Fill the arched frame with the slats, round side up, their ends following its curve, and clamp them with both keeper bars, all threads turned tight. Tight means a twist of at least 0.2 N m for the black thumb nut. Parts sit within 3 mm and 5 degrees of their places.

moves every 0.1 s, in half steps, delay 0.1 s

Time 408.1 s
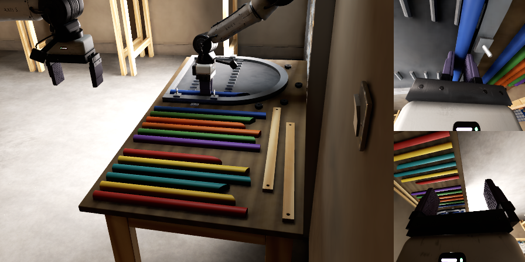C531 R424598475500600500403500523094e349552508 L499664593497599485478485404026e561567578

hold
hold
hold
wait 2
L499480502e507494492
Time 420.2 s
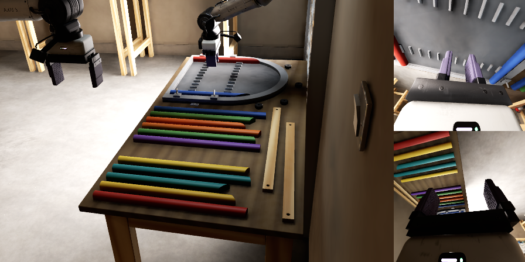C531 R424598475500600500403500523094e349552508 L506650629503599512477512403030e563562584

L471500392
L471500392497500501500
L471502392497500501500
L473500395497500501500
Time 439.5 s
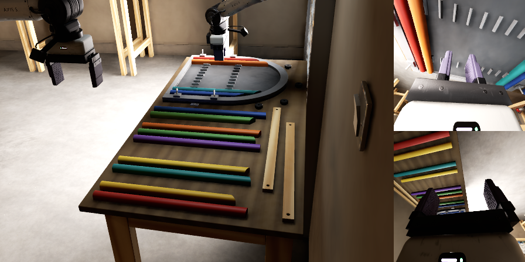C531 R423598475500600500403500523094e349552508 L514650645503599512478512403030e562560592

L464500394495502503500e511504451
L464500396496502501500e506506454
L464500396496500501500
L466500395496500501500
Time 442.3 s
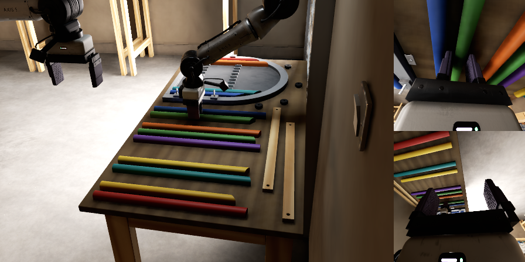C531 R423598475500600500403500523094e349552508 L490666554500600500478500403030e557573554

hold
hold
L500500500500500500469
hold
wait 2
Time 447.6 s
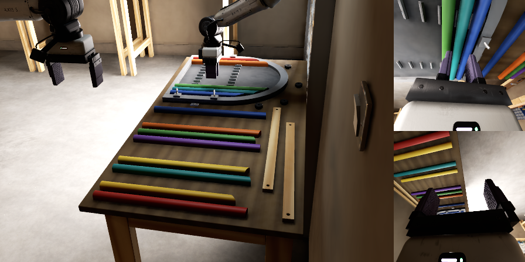C531 R424598476500600500403500523094e349552508 L505650598497599486478486403030e567559574

L466500395504500501500
L468500397
L466500395503500499500
L466500395503502499500
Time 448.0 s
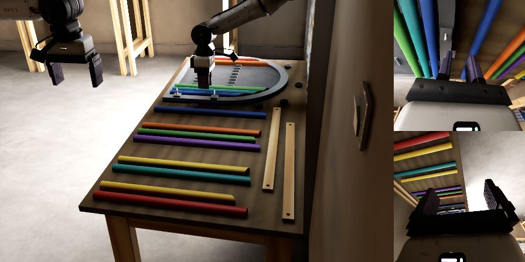C531 R424598475500600500403500523094e349552508 L498650575497599489478488403030e566561563

L466498395
L468498395503500499500
L466500395504500499500
L466500395
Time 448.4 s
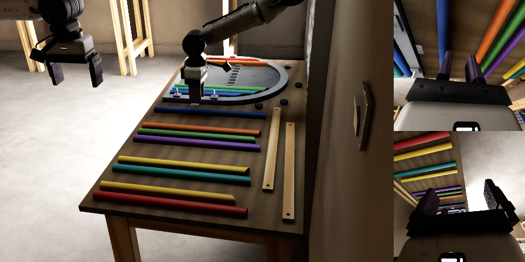C531 R424598475500600500403500523094e349552508 L491650552498600491477490403030e563564553

L468500395503500499500e473518445
L468498397
L466498395503500499500
L466500397
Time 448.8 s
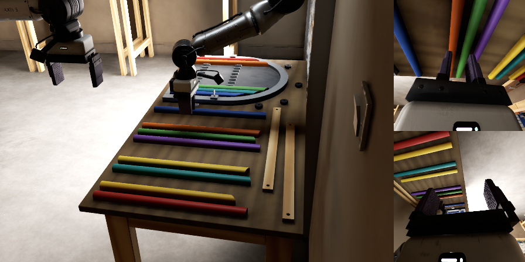C531 R423598475500600500403500523094e349552508 L484650528499600493477493403030e557568541

L466500395502500501500
L466498395504500501500
L468498395504500499500
L468498397
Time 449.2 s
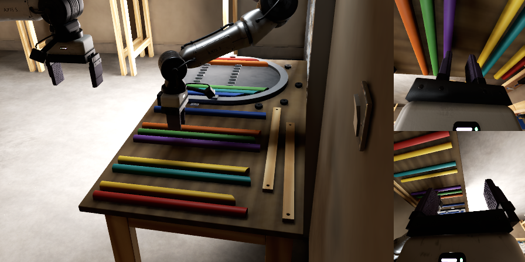C531 R423598475500600500403500523094e349552508 L476650505498600496477495403030e549573530

L468498397503500499500
L468500395
L468498395503500499500
L468498397
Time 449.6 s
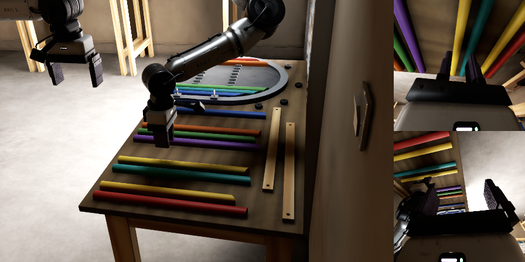C531 R423598475500600500403500523094e349552508 L470650482499600498477498403030e538576519

L468498402
L474498423500500500500
L482500444503500499500
L492500472
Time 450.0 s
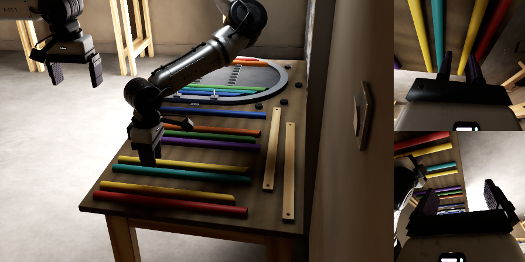C531 R423598475500600500403500523094e349552508 L463649462500600499477499403030e525577508

hold
hold
hold
L508518494
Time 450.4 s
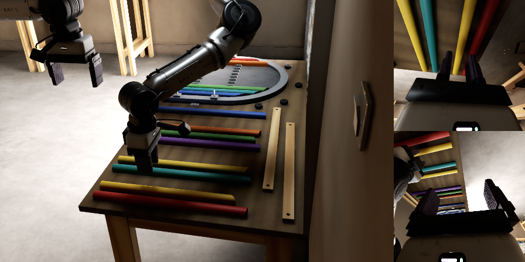C531 R424598475500600500403500523094e349552508 L462649458500600501477501403030e522577506

L516536490
L520546490
L518550491498498499500
L511548493
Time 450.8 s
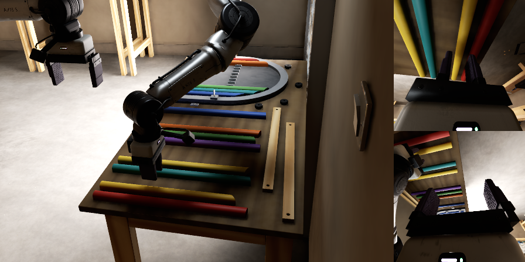C531 R423598475500600500403500523094e349552508 L465656456500600501477501403030e521578507

L503542497
L503532499
L502522501
L502512501
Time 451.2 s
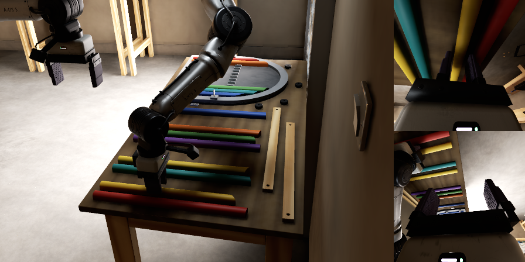C531 R423598475500600500403500523094e349552508 L466665455500600500478500403030e517581508

L500506500
hold
hold
L500500500500500500470
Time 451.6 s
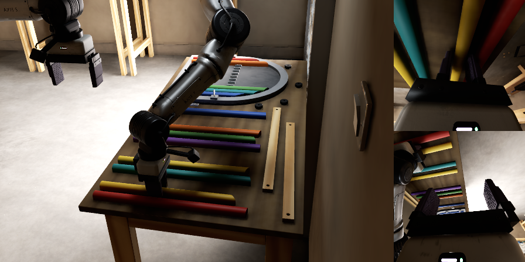C531 R423598475500600500403500523094e349552508 L467667455500600500478500403030e516582508

hold
hold
hold
hold
hold
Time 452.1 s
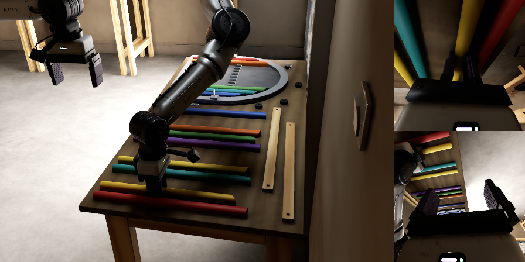C531 R423598475500600500403500523094e349552508 L467667455500600500478500403021e516582508

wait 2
L500476500
L499450502
L505426510
L508418528502500501500
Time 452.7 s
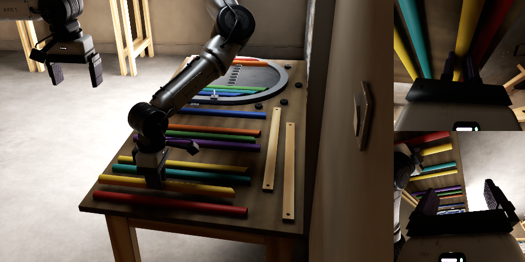C531 R423598475500600500403500523094e349552508 L466659456500600499478500403021e519580508

L518442562
L527476595503500499500e568484536
L530496610504500499500
L530498610504500499500
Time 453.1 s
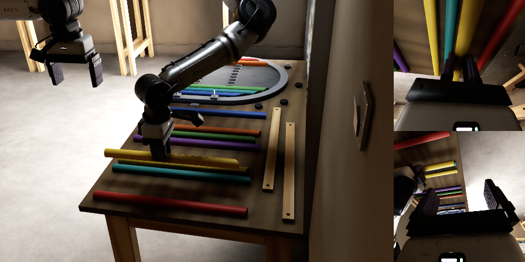C531 R423598475500600500403500523094e349552508 L471649471501600500478500403021e533575512

L530500608
L530500608503500499500
L530500608503500499500
L529500606503500499500
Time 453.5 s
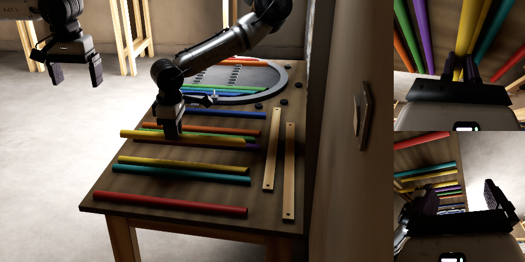C531 R423598475500600500403500523094e349552508 L477649495502600502478502403021e545573523

L529500608504500499500
L530498608
L530498608503500499500
L531500606503500497500
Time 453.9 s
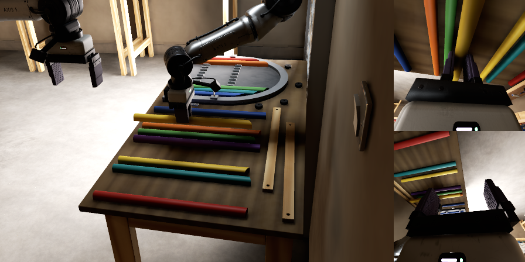C531 R423598475500600500403500523094e349552508 L484648519502600504478504403021e554569534

L529500606
L529498608503500499500
L530498608503500499500
L530498608503500499500
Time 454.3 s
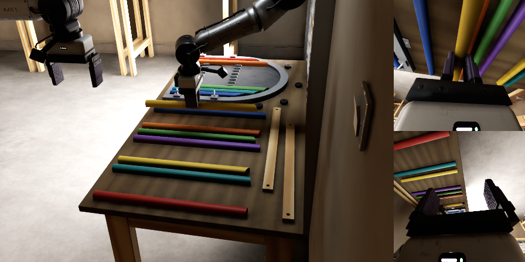C531 R423598475500600500403500523094e349552508 L490648543503600505478506403021e560565543

L529498606503500499500
L529498608503500499500
L531498606503500497500
L531498606
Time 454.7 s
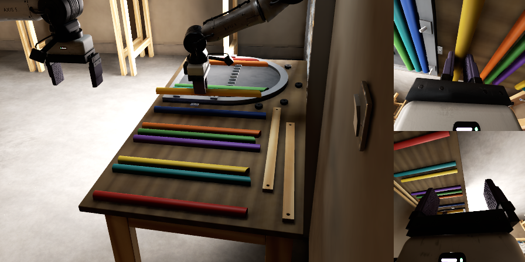C531 R423598475500600500403500523094e349552508 L496648567504600507478508403021e564562553

L530500608503500499500
L530500608503500499500e507494538
L529498608503500499500
L529498606503500499500
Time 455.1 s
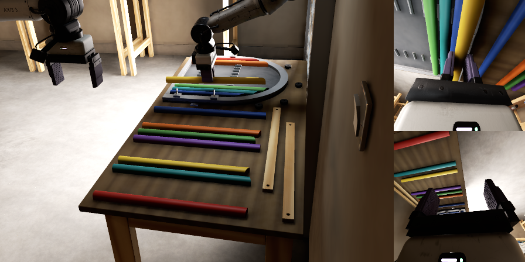C531 R423598475500600500403500523094e349552508 L503648590506599509478510403021e566560563

L530498608
L530498608503500499500
L529496608
L529498606503500497500
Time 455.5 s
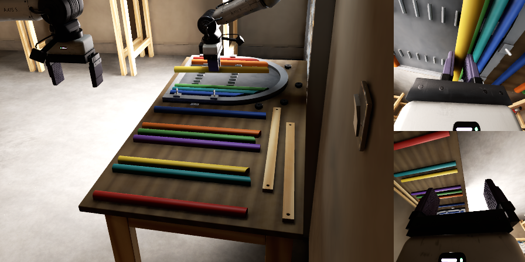C531 R423598475500600500403500523094e349552508 L509647614506599510478511403021e567559573

L530498608
L531498606e487504548
L531496606503500499500
L527498605
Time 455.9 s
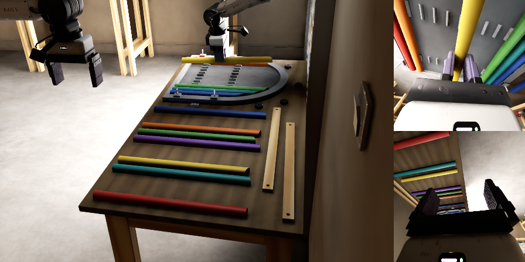C531 R423598475500600500403500523094e349552508 L515647638507599511478512403021e565559584

L528498603503500497500
L527502595503500497500
L521522572
L514542549
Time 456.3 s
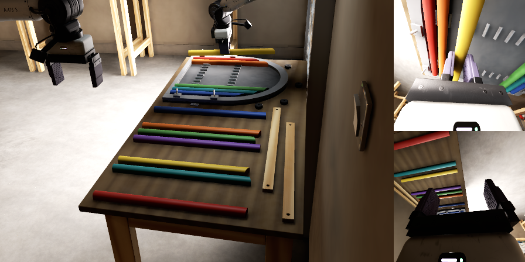C531 R423598475500600500403500523094e349552508 L521648660509599513479515403021e560560596

L505554523
L501554504
L499542497
L498526499
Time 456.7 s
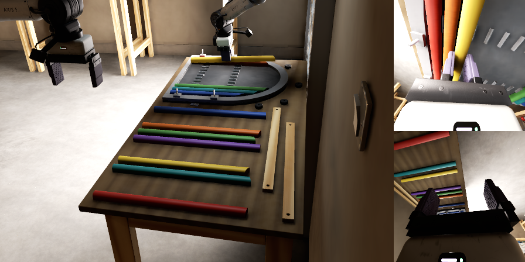C531 R423598475500600500403500523094e349552508 L522659664509599513479515403021e554565602

L496512501
L493506502e492510498
L491504501
L494504500501500503500
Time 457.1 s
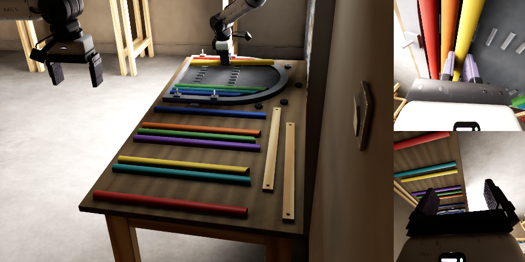C531 R423598475500600500403500523094e349552508 L521662665509599513479515403021e552567602

L498506499501500504500
L498508499502500507500
L498508499502500507500
L499508502501500504510
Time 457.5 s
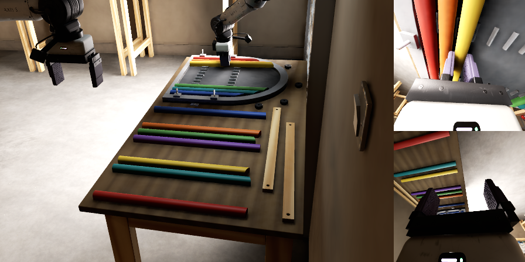C531 R424598475500600500403500523094e349552508 L521663664505599514478515404021e551568602

L499504502501500504503
hold
L500500500500500500500
hold
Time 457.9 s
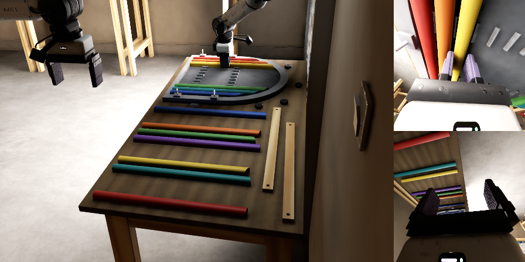C531 R423598475500600500403500523094e349552508 L521664665503599515478515404024e551568601

hold
hold
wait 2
L499478497
L498454493500500500506
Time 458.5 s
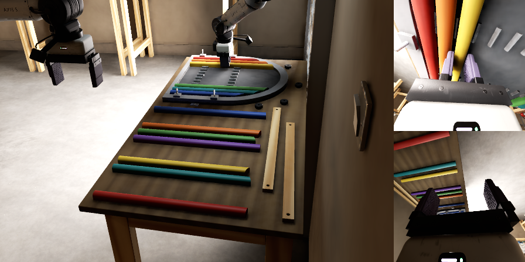C531 R423598475500600500403500523094e349552508 L521664665503599514478515404024e551569602

L495438475
L486438451
L477460421497500501500
L469488400496500501500
